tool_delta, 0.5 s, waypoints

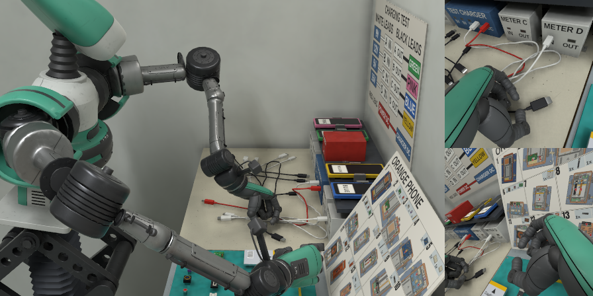R 141 622 1002, -4 36 93, 99 -11 9, 6, tips 17 31 106, 18 62 108, 6 43 74, -10 40 66, -21 39 60. L 103 697 1223, 22 92 -31, -70 -8 -71, 6, tips 17 -32 106, 18 -63 107, 6 -44 75, -10 -40 66, -22 -39 59. Base. Camera 714, -1 36 93, 100 2 0

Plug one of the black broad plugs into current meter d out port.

R500500500500500500501i500500500m500500501r500499500l500500500 L501498523500501500501t500501501i500500500m500500500r500500499l500500500 B500500500
